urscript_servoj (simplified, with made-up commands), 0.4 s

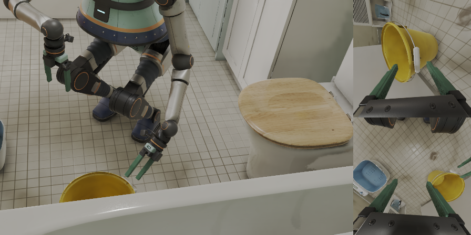R joints 67 8 -78 88 -113 97 -104, 411 16 556, 0 0 -100, 0 100 0, 80. L joints -9 16 13 65 77 -31 14, 411 370 281, 72 -18 -66, -65 14 -75, 80. Torso joints 43. Camera 1255 916 1527, -67 -32 -67, -52 85 11
right: servoj([1.1717, 0.1441, -1.3669, 1.5307, -1.9741, 1.6874, -1.8193])
right: rq_move(0)
left: servoj([-0.1580, 0.2865, 0.2226, 1.1281, 1.3513, -0.5395, 0.2410])
left: rq_move(0)
set_torso([0.043])

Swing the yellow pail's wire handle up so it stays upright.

left: servoj([0.0569, 0.2394, 0.2466, 0.7927, 1.4932, -0.5286, -0.0609])
